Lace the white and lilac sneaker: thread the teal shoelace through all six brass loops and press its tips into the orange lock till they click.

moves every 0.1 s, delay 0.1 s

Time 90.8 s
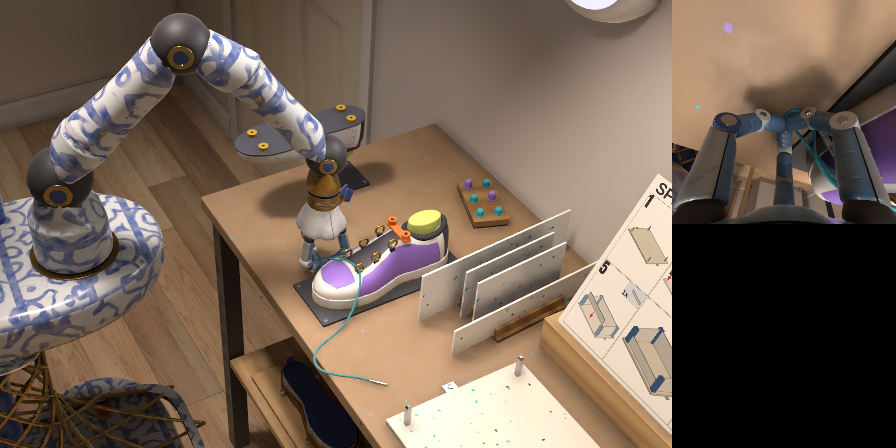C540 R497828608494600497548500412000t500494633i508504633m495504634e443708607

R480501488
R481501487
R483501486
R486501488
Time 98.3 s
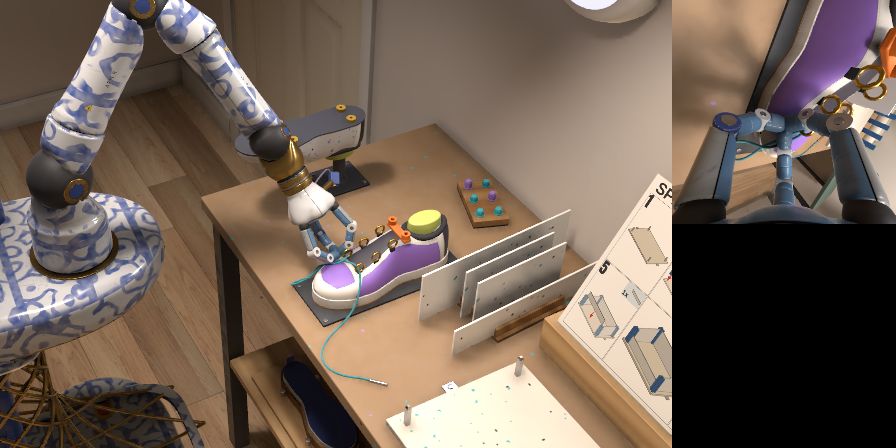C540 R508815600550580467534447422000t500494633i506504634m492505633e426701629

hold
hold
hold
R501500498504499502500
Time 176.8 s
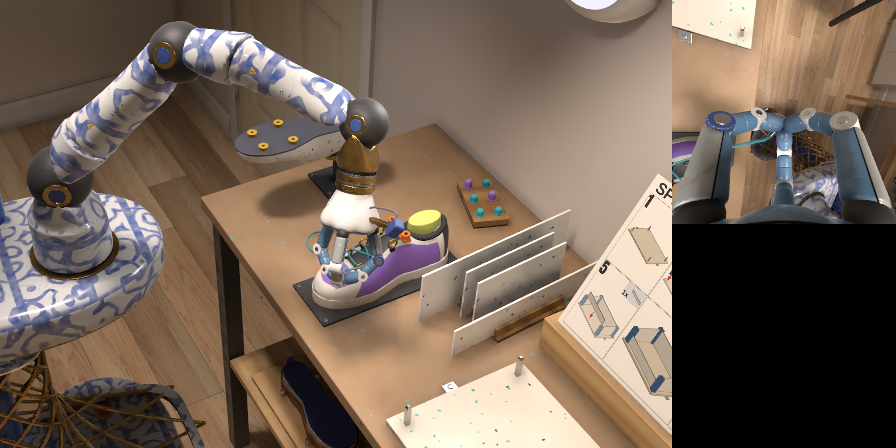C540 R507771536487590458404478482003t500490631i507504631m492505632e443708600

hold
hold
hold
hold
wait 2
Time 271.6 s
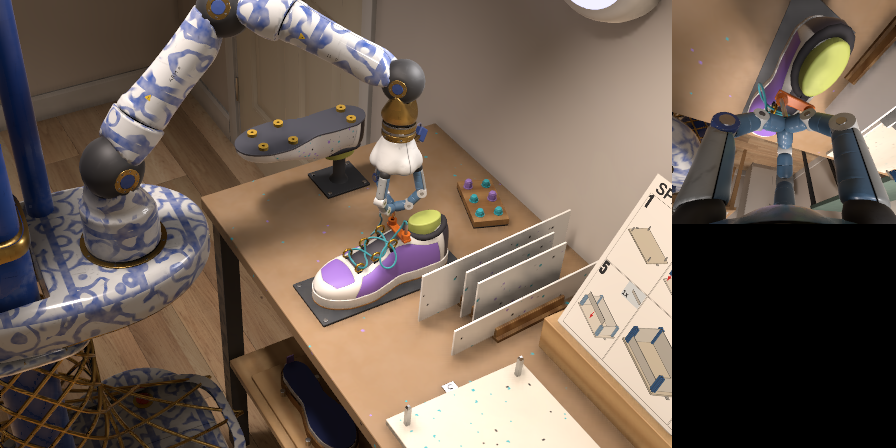C540 R531792606497599487548490413000t500493633i506505633m494505634e458710639

hold
hold
hold
hold
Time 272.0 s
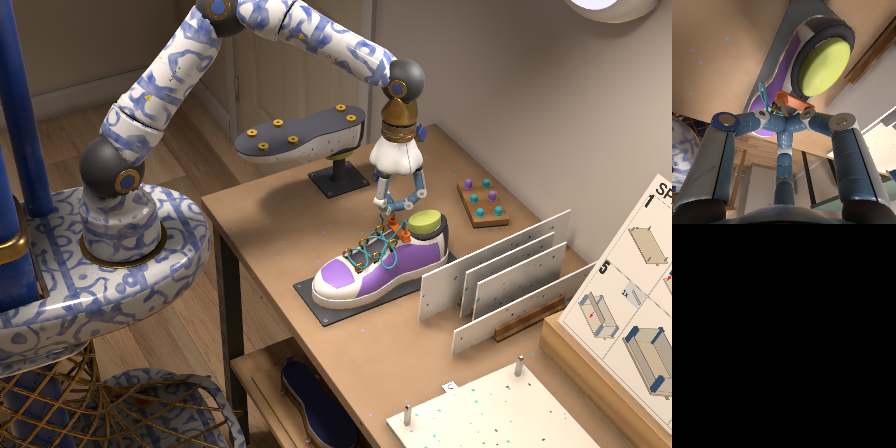C540 R531792606497599487548490413000t500493633i506505632m494505634e458710639

hold
hold
hold
hold
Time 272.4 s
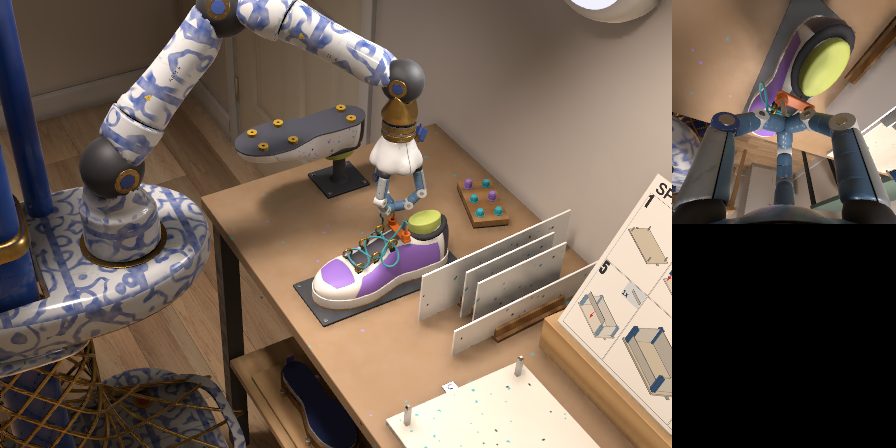C540 R531792606497599487548490413000t500493633i506505632m493505634e458710639

hold
hold
hold
hold
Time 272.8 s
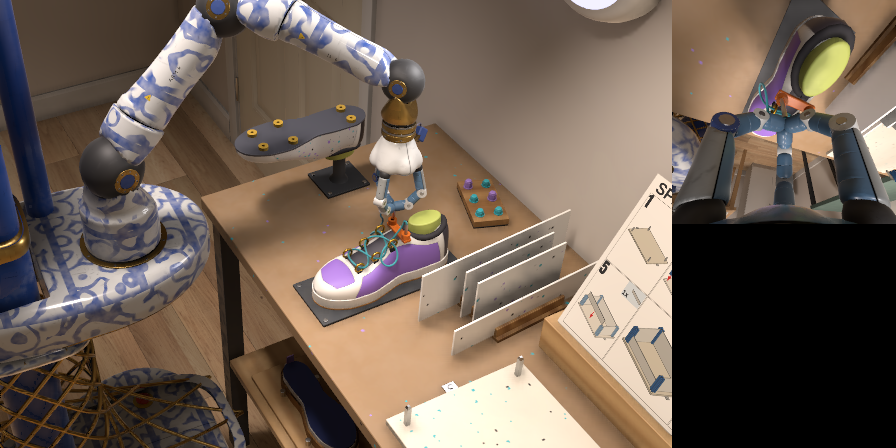C540 R531792606497599487548490413000t500493633i506505632m493505634e458710639

hold
hold
hold
hold
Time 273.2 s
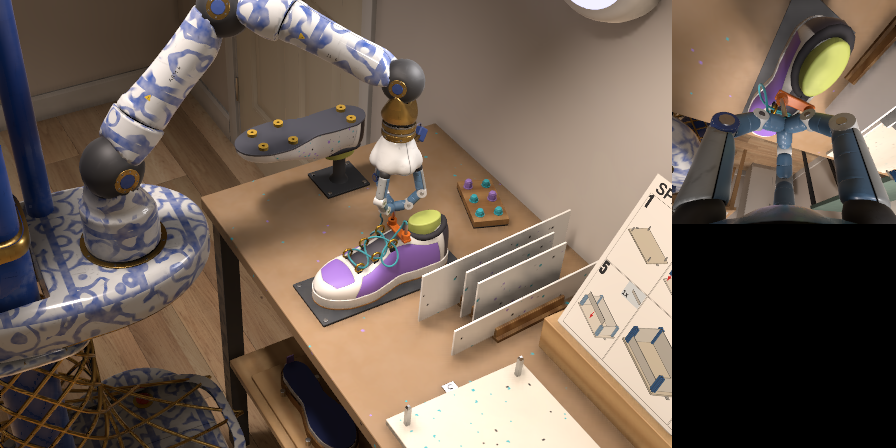C540 R531792606497599487548490413000t500493633i506505632m493505634e458710639

hold
hold
hold
hold
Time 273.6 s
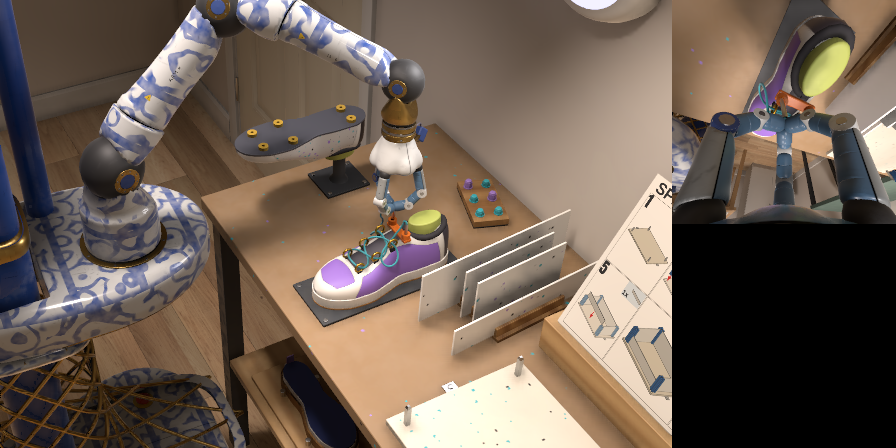C540 R531792606497599487548490413000t500493633i506505632m493505634e458710639

hold
hold
hold
hold
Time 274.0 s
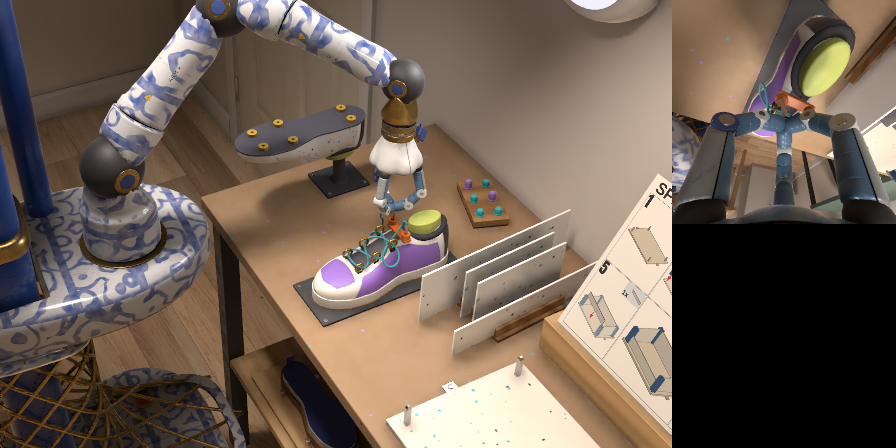C540 R531792606497599487548490413000t500493633i506505632m493505634e458710639

hold
hold
hold
hold
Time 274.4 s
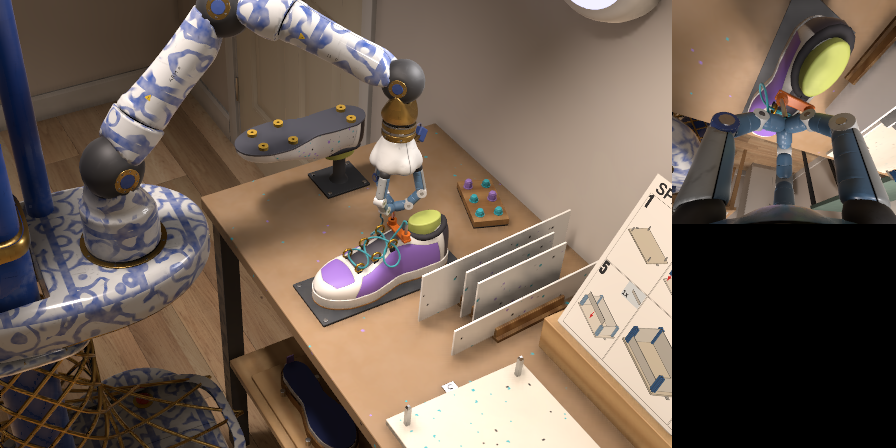C540 R531792606497599487548490413000t500493633i506505632m493505634e458710639

hold
hold
hold
hold
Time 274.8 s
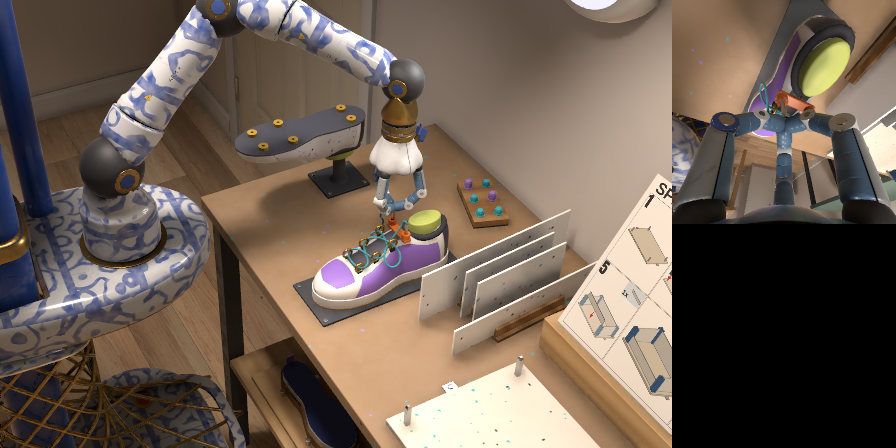C540 R531792606497599487548490413000t500493633i506505632m493505634e458710639

hold
hold
hold
hold
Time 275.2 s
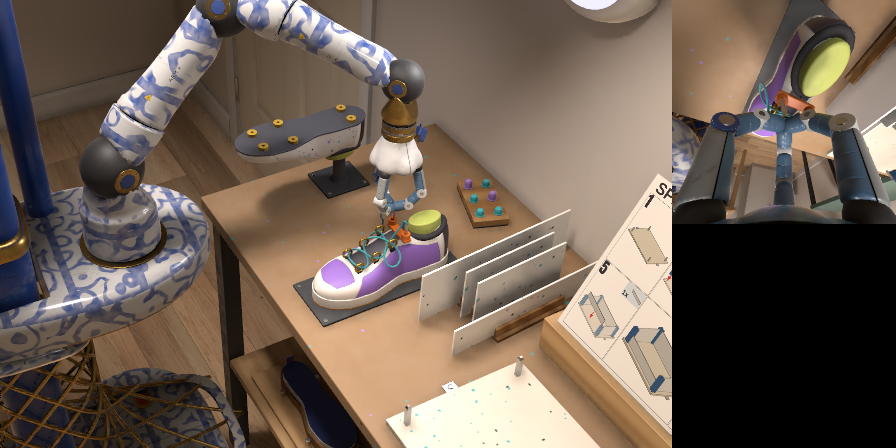C540 R531792606497599487548490413000t500493633i506505632m493505634e458710639

hold
hold
hold
hold
hold
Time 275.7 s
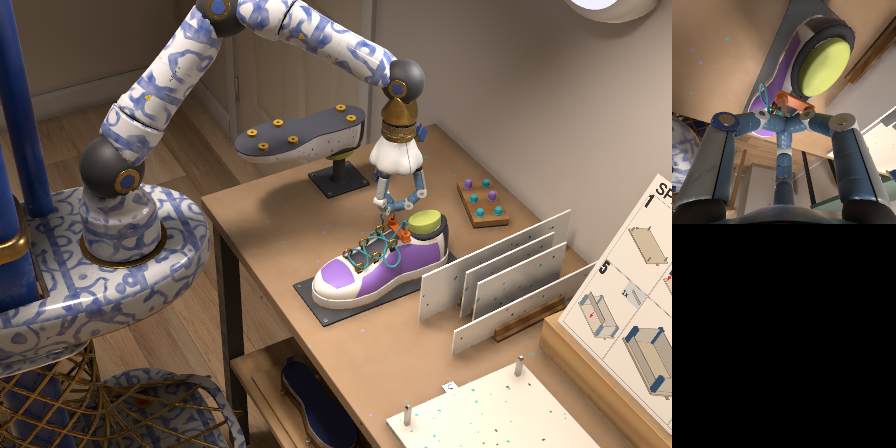C540 R531792606497599487548490413000t500493633i506505632m493505634e458710639

hold
hold
hold
hold
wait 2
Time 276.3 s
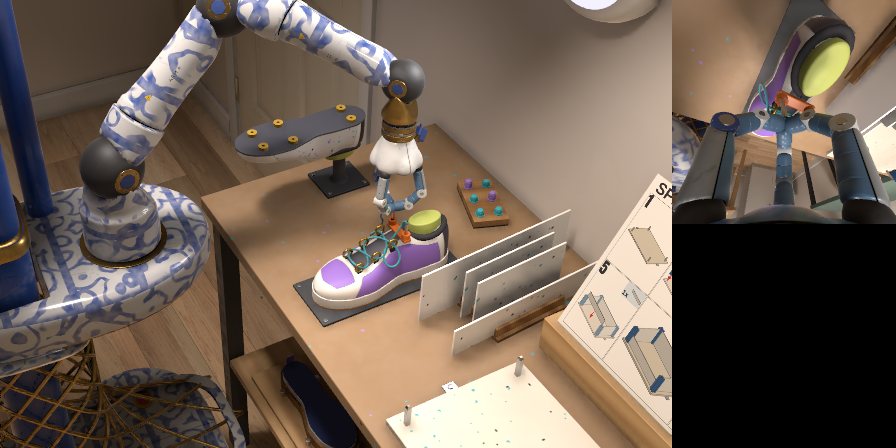C540 R531792606497599487548490413000t500493633i506505632m493505634e458710639

hold
hold
hold
hold
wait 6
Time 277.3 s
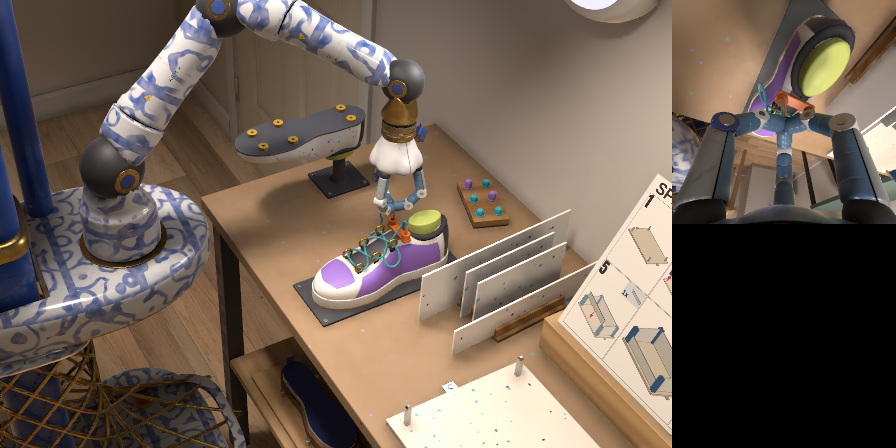C540 R531792606497599487548490413000t500493633i505505632m493505634e458710639

hold
hold
hold
hold
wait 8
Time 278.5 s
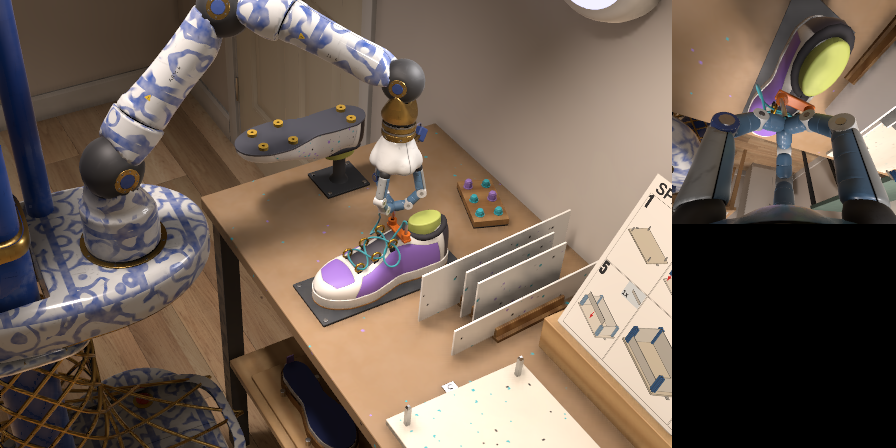C540 R531792606497599487548490413000t500492633i505505632m493504634e458710639

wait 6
R500502501498500501500
R500499501496500502500
R500497502491500504500i497496498
R501496503486500505500
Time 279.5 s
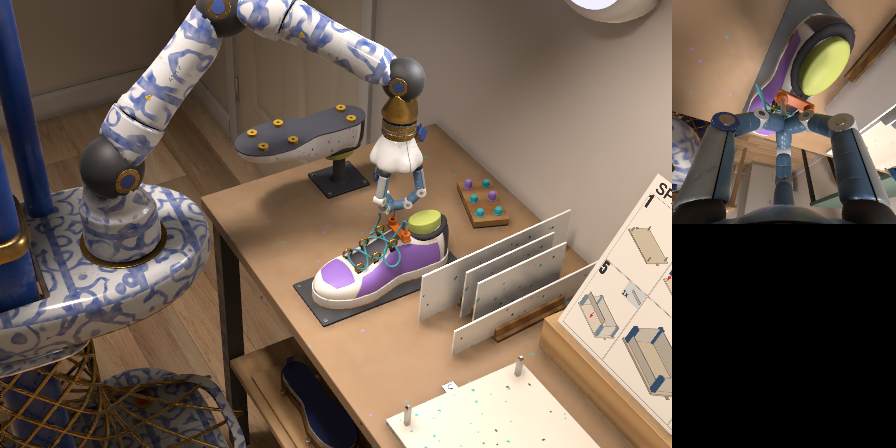C540 R531791606496599484548488413000t500492633i505505632m492504634e458710640

R501496504480500507500
R501497503477500508500
R501498503478500508500
R501498502482500506500
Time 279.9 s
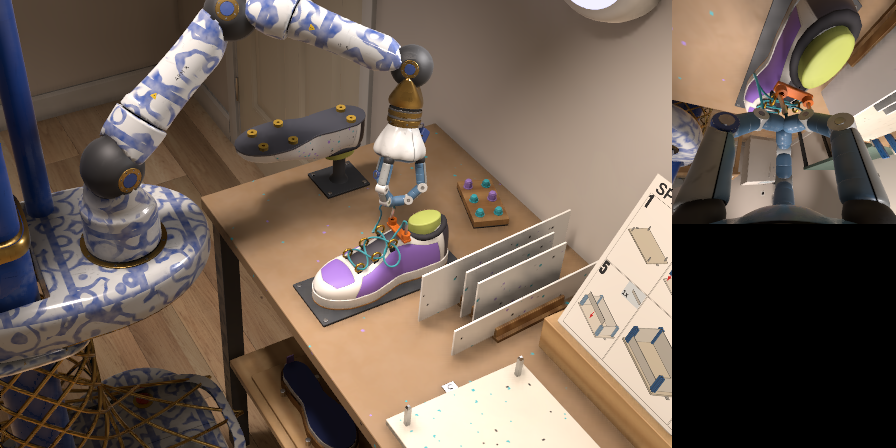C540 R531789607488591460550471418000t500492634i505504632m492504634e460718649

R501499501489500504500
hold
R500500500
hold
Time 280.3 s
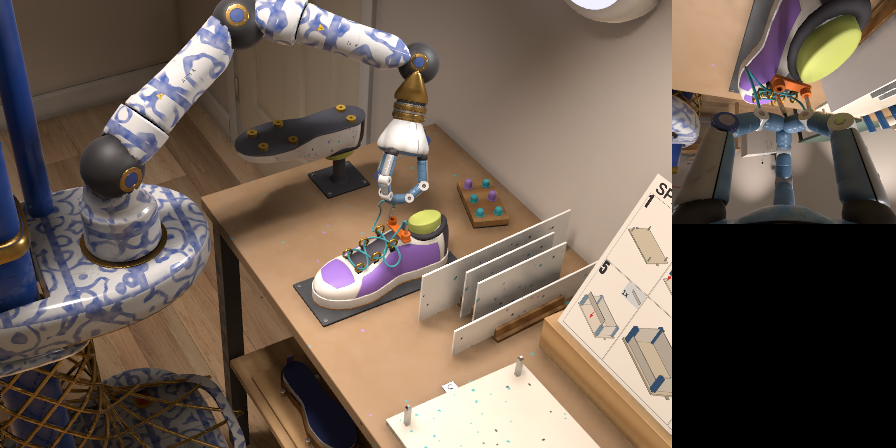C540 R531789607483582445551460424000t500492634i505504632m492504634e463724654

hold
hold
hold
hold
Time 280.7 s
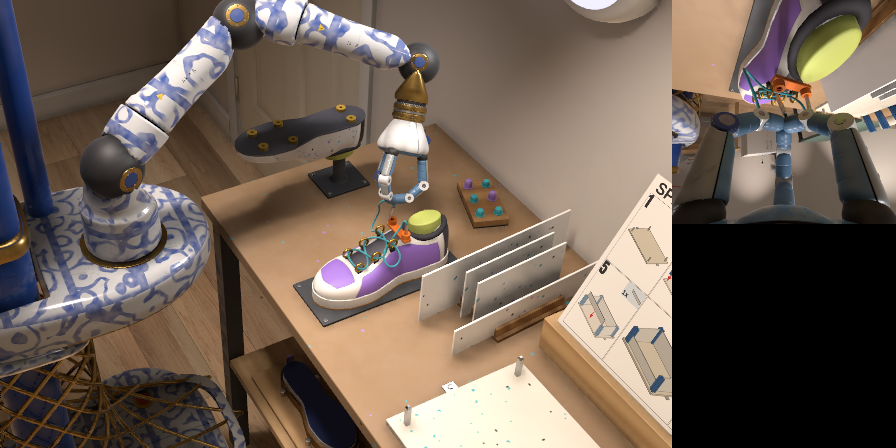C540 R531788607483582445552460424000t500492634i505504632m492504634e463724654

hold
hold
hold
hold
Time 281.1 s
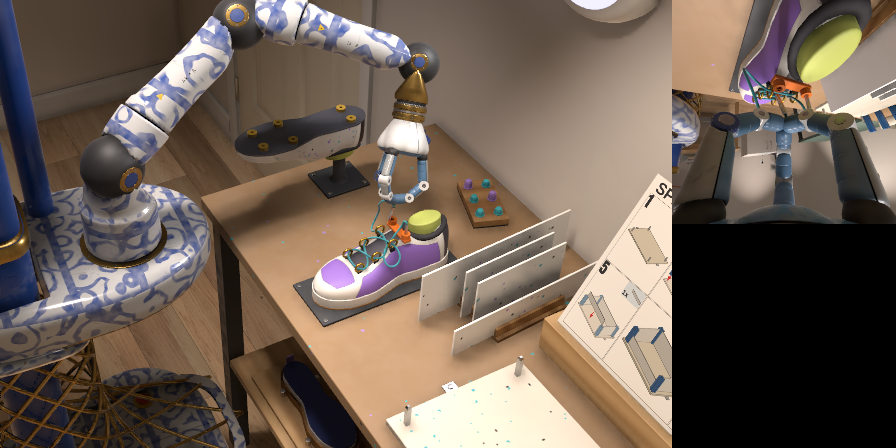C540 R531788607483582445552460424000t500492634i505504632m492504634e463724654

hold
R499499500501499497500
R499498500503499494500
R498498501506498490500e483484503
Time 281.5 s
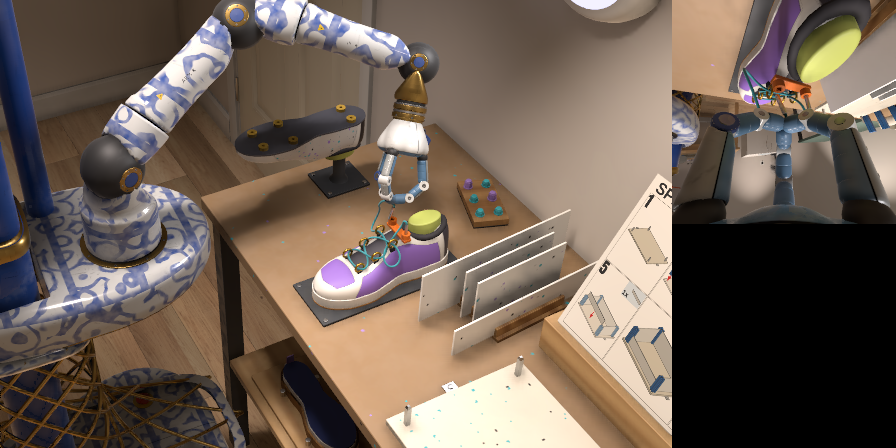C540 R531788607484582446551460424000t500492634i505504632m492504634e462723654

R498499501507497487500
R498500501507496486500
R498500500506497488500
R499500500504498493500
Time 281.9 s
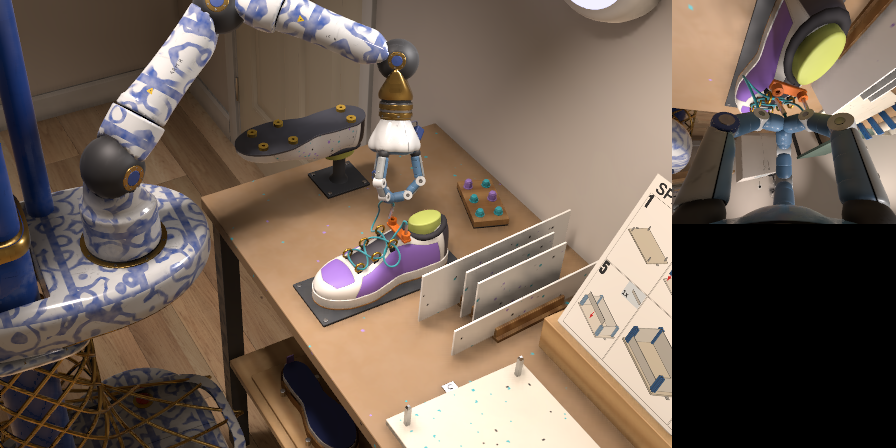C540 R531788607500588453548459422000t500492634i505504632m492504634e453716654

hold
hold
hold
hold
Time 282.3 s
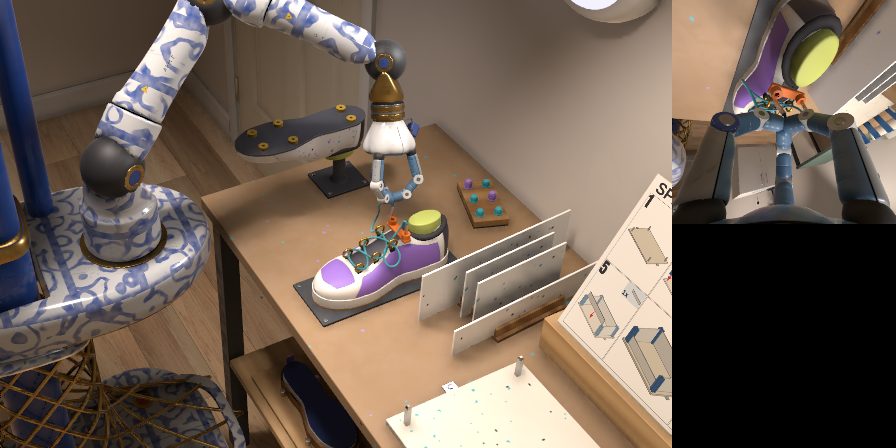C540 R531788608506590457546459422000t500492634i505504632m492504634e450712653

hold
hold
hold
hold
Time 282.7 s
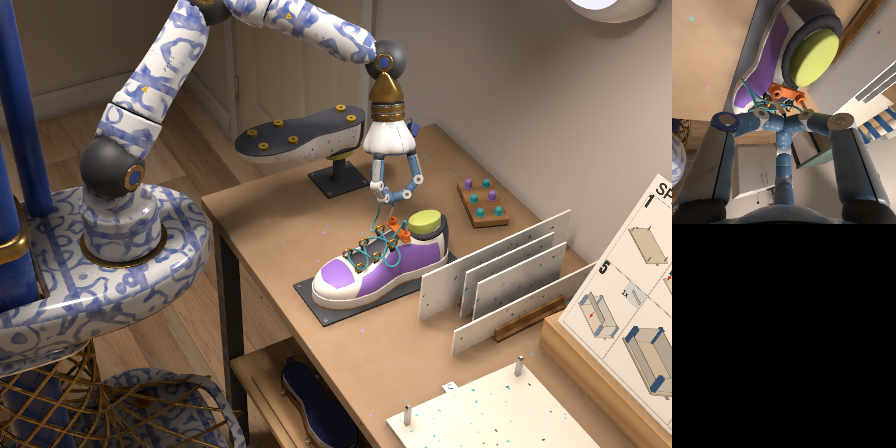C540 R531788608506590457546459422000t500492634i505504632m492504634e450712653

R502500501
R504500502
R505500502
R505500502
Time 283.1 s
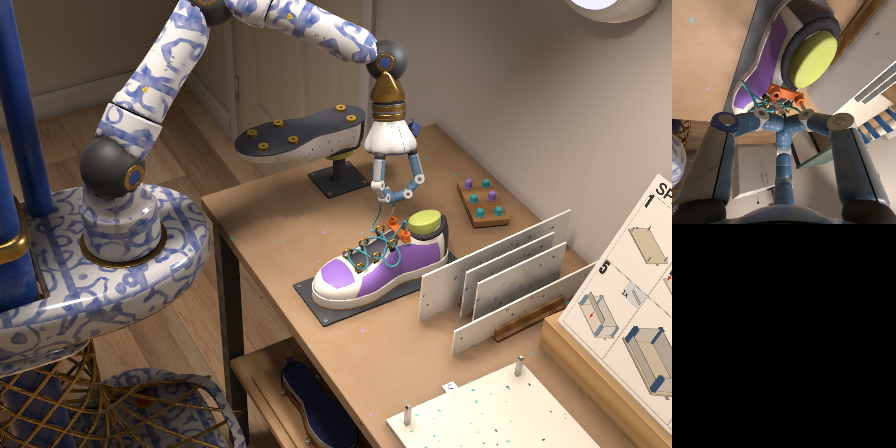C540 R532788608506590457546459422000t500492634i505504632m492504634e451713653

R503500502
hold
hold
hold
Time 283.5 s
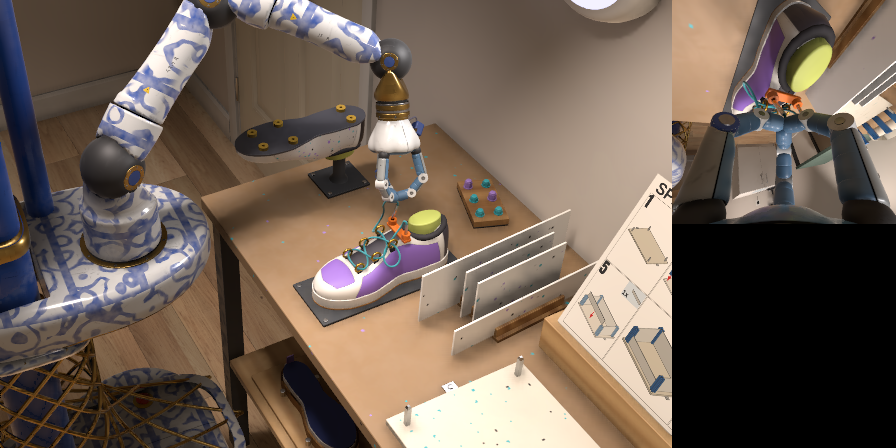C540 R533789609506590457546459422000t500492634i505504632m492504634e452714654

hold
hold
hold
hold
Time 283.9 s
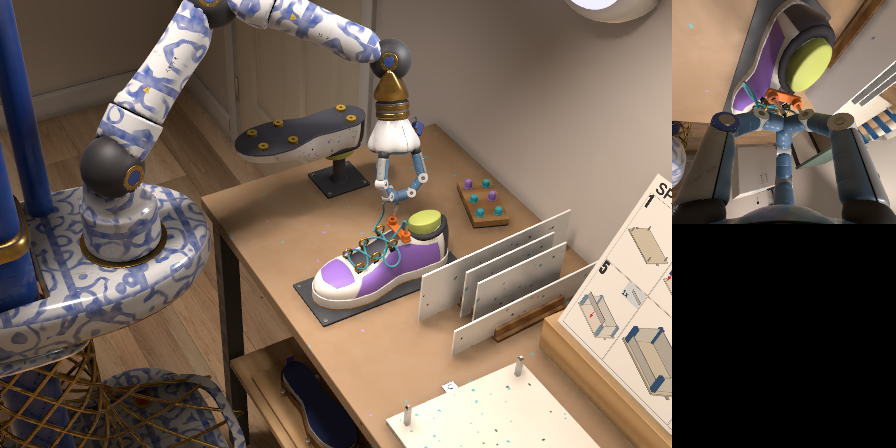C540 R533789609506590457546459422000t500492634i505504632m492504634e452714654

hold
R499501499
R499503498
R498504496
R498504496
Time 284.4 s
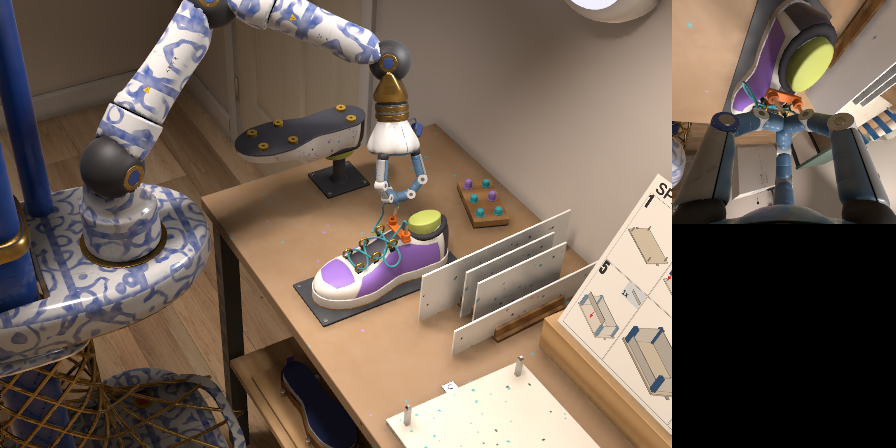C540 R533789608506590457546459422000t500492634i505504632m492504634e452714654

R497503497
R498503498
hold
hold
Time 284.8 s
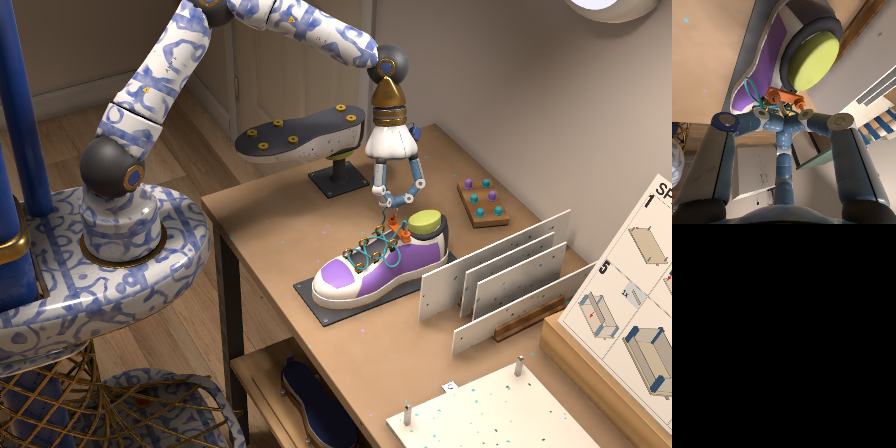C540 R532790607506590457546459422000t500493633i505504632m492504634e452713653

hold
hold
hold
hold
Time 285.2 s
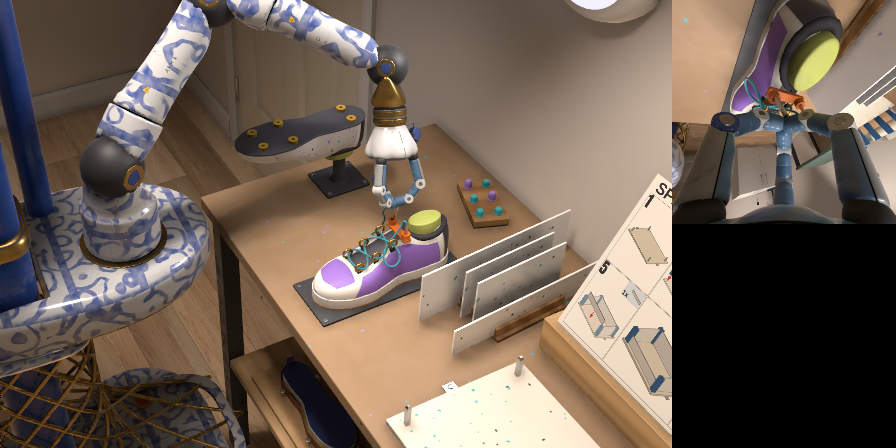C540 R532791607507590457546459422000t500493633i505504632m492504634e452713653

hold
hold
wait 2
R500499500
R500498501
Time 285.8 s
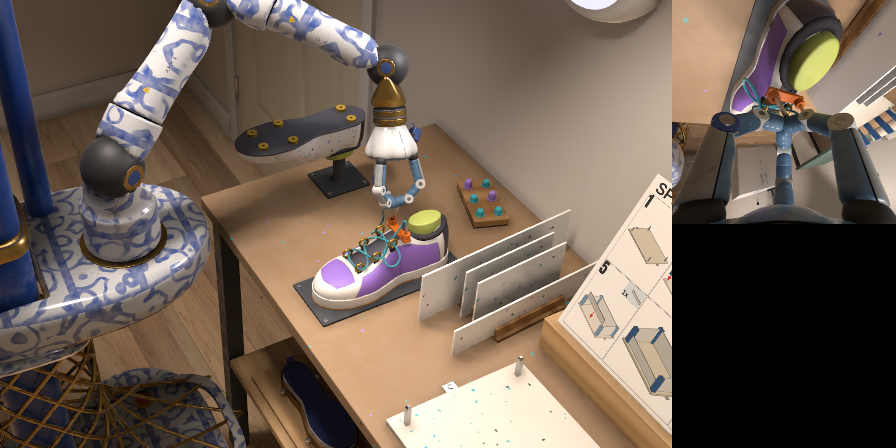C540 R532790607506590457546459422000t500493633i505504632m493504634e452713653

R500497501
R501496501
R501497500
hold
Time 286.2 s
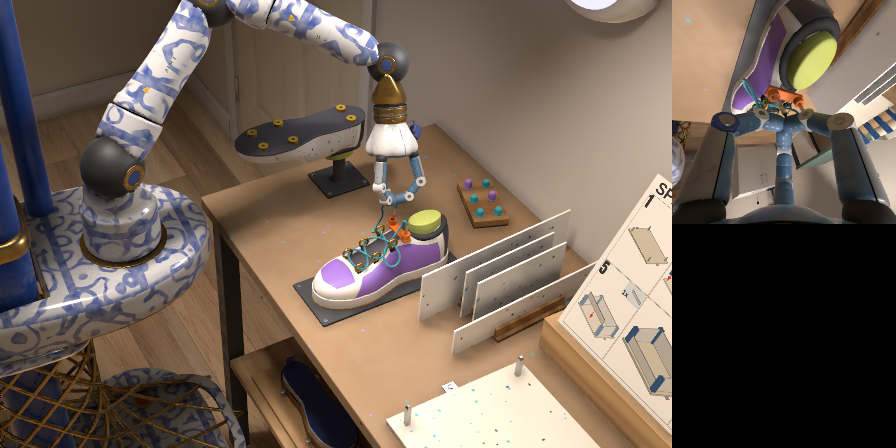C540 R532789607506590457546459422000t500492633i505504632m493504634e451713653

hold
hold
hold
hold
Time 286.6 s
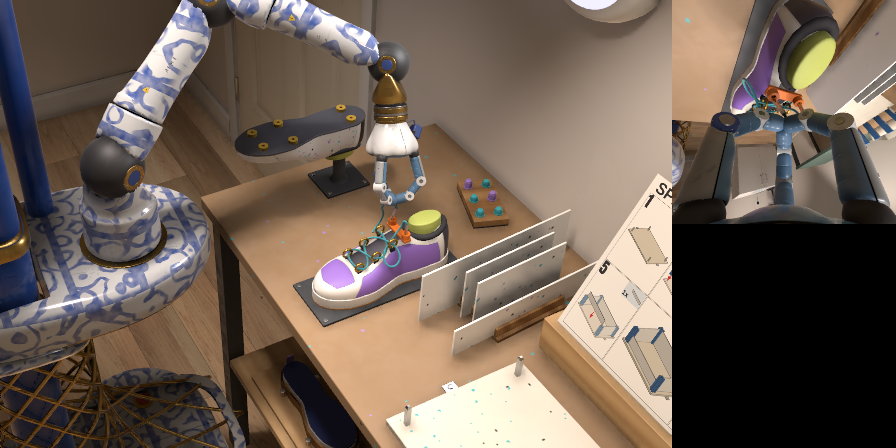C540 R532789607506590457546459422000t500492633i505504632m493504634e451713653

hold
hold
hold
hold
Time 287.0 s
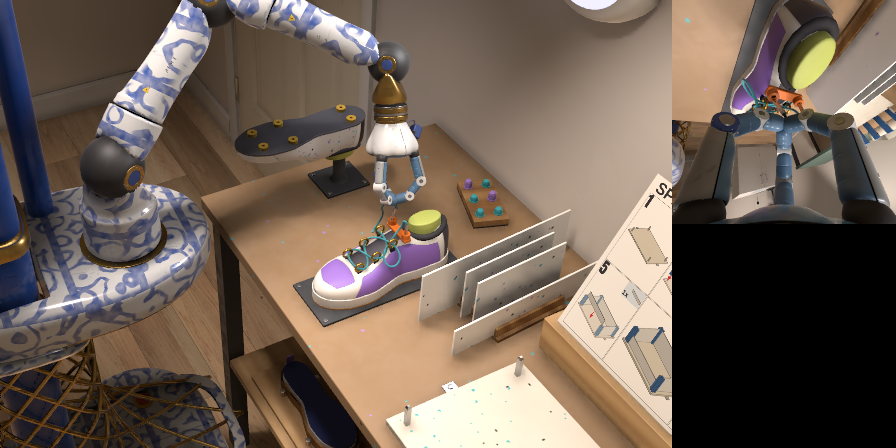C540 R532789607506590457546459422000t500492633i505504632m493504634e451713653

R500501500
R500502500
R500504500
R499504499
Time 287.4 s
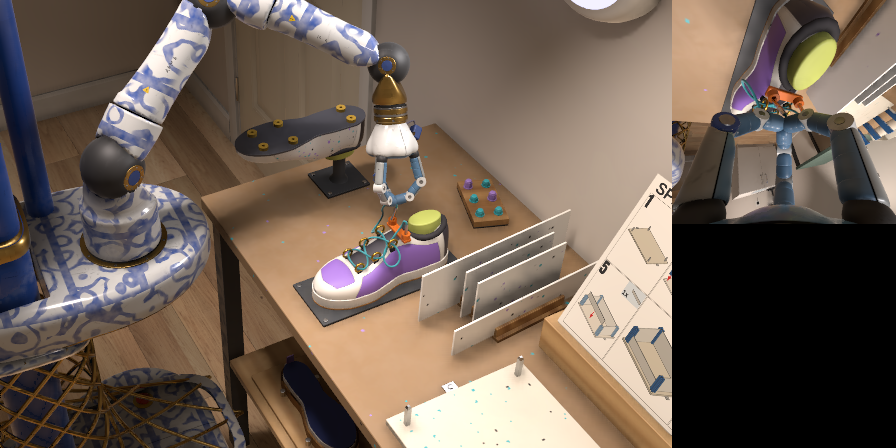C540 R532790607506590457546459422000t500492633i505504632m493504634e452713653

R498503498
R496503498
R496503498
R497503499
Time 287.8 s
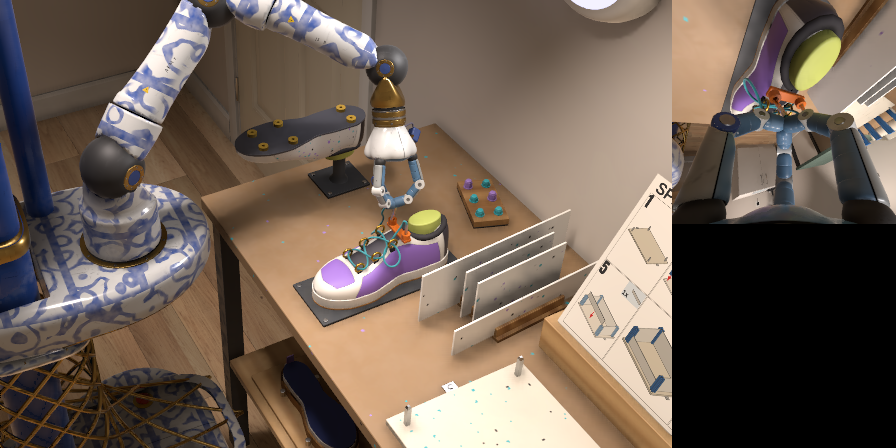C540 R531791607507590457546459422000t500493633i505504632m493505634e451713653

R498503499
hold
hold
R500503500
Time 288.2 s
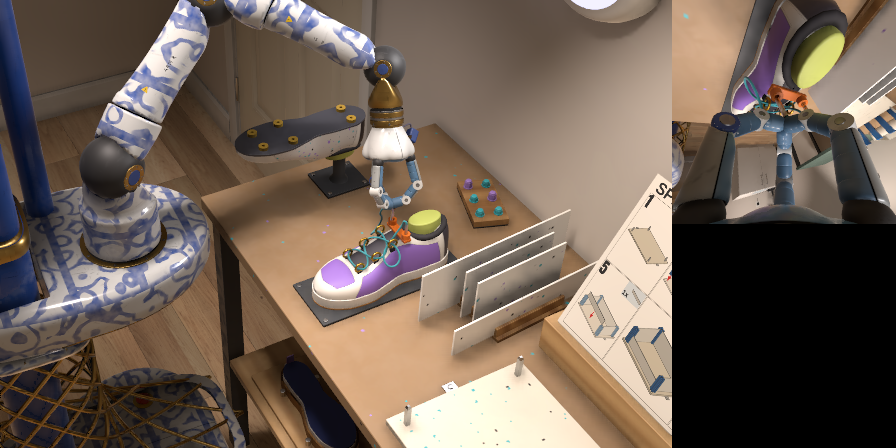C540 R531791606507590457546459422000t500493633i505504632m493505634e451713653

hold
hold
hold
hold
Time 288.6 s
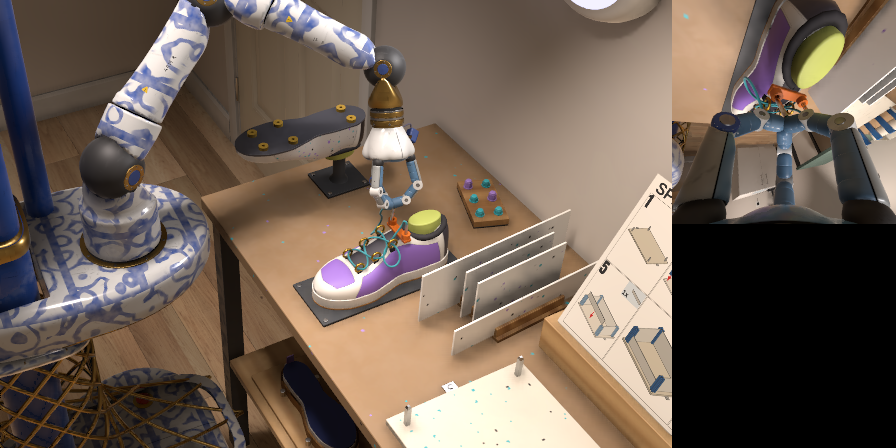C540 R531791606507590457546459422000t500493633i505504632m493505634e451713653

hold
hold
hold
hold
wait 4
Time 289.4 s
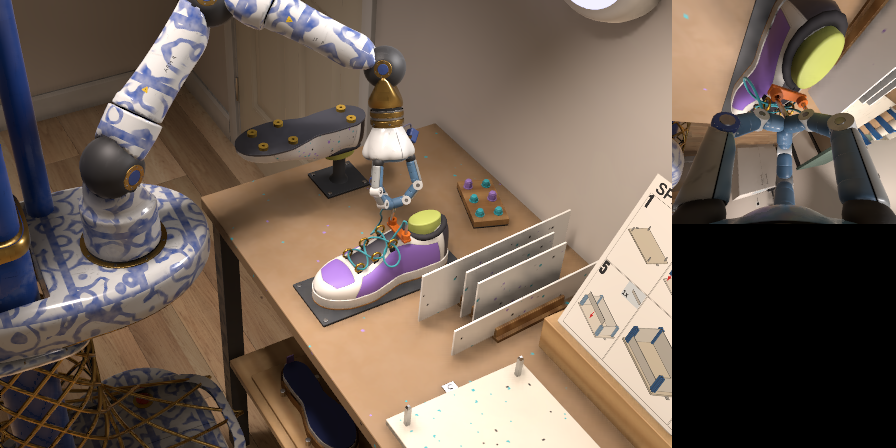C540 R531791606507590457546459422000t500493633i505504632m493505634e451713653

hold
hold
hold
hold
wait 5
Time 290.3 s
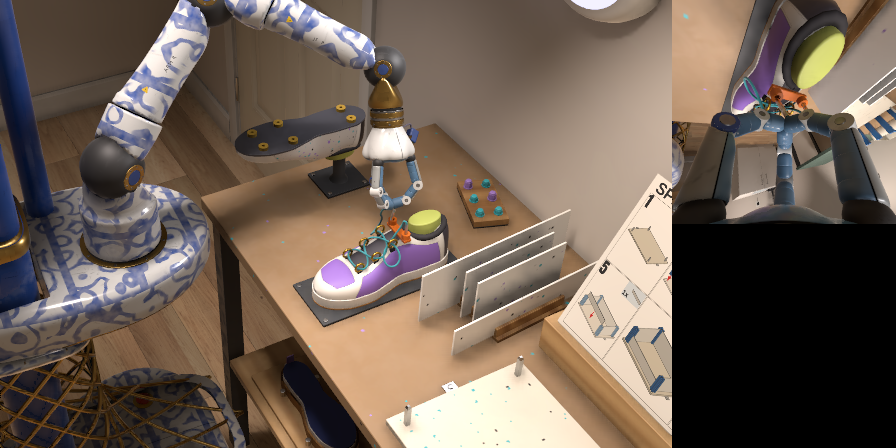C540 R531791606507590457546459422000t500493633i505504632m493505634e451713653

hold
hold
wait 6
R500501500
R501499501
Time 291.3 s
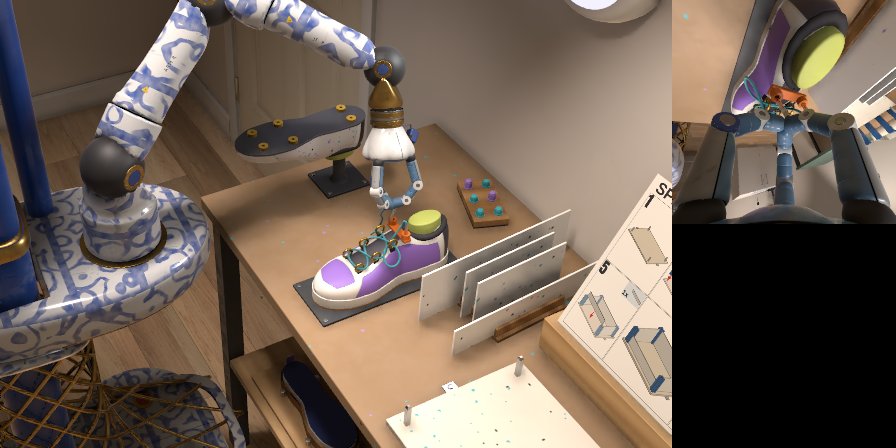C540 R531791606507590457546459422000t500493633i505504632m493505634e451713653

R502498502
R503497502
R503496502
R503496502
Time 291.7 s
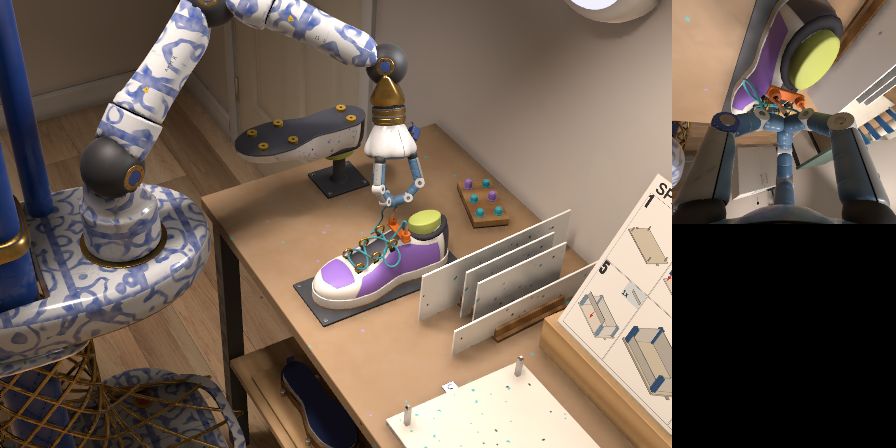C540 R532790607506590457546459422000t500493633i506504633m493505634e451713653

R503497503
R503498502
R501499501
hold
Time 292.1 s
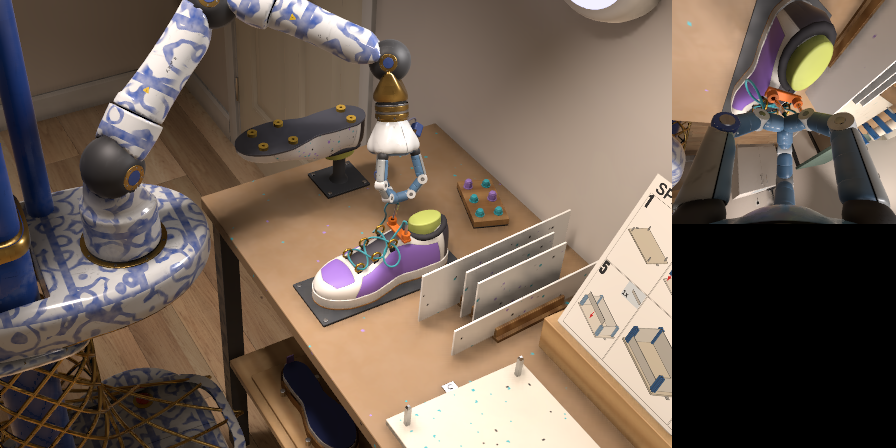C540 R533789608506590457546459422000t500493633i506504633m493505634e452713653

hold
hold
hold
hold
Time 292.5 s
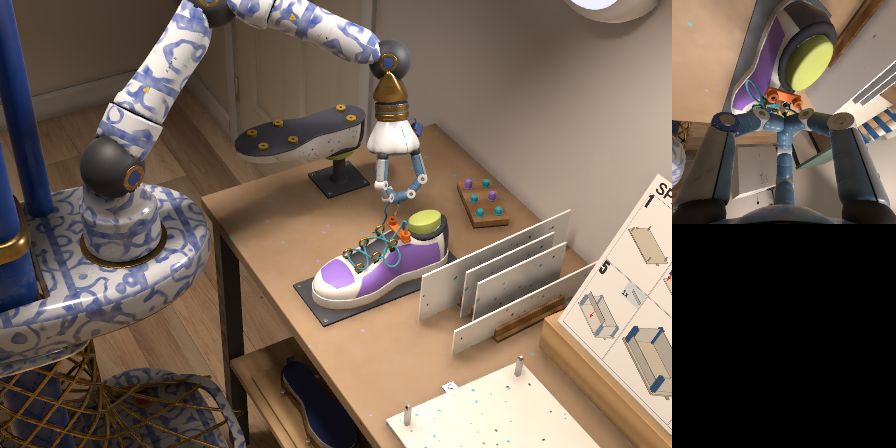C540 R533789608506590457546459422000t500493633i506504633m493505634e452713653

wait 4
R499500501
R497500501
hold
hold
